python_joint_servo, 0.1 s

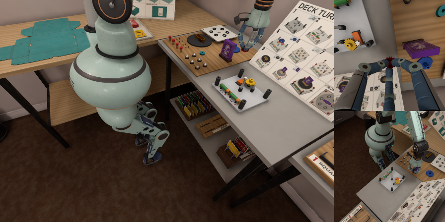R joints 21 28 99 4 44 -71, 467 -182 922, 2 -1 -100, 68 74 1, 10, tips 0 -11 146, 13 7 146, -12 6 146. Torso joints 263. Base. Camera -155 -623 1278, 30 57 -77, 89 -45 2
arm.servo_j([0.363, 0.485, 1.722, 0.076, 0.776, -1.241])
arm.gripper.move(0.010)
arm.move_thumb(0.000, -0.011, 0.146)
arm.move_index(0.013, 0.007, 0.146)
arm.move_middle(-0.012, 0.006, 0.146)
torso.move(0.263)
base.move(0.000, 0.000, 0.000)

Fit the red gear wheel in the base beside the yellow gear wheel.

arm.servo_j([0.468, 0.474, 1.766, 0.101, 0.760, -1.452])
arm.gripper.move(0.000)
arm.move_thumb(0.000, -0.001, 0.141)
arm.move_index(-0.001, -0.001, 0.138)
arm.move_middle(0.001, 0.001, 0.139)
